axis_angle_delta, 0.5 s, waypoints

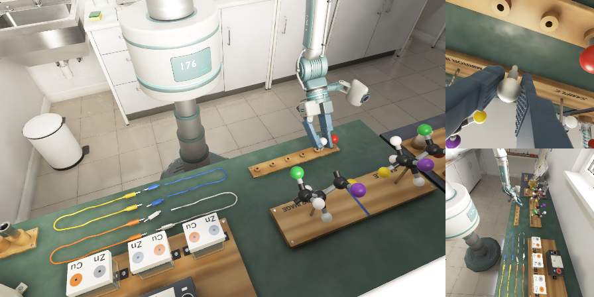R 579 259 86, 65 -14 -74, 18 98 -2, 20. Base. Camera 914 -285 683, -61 31 -73, 49 87 -4

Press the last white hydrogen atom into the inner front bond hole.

position: 7.3 -7.4 7.5; rotation: -0.15 -0.99 0.02 29.7; gripper: 0.0
base: 0.0 0.0 0.0
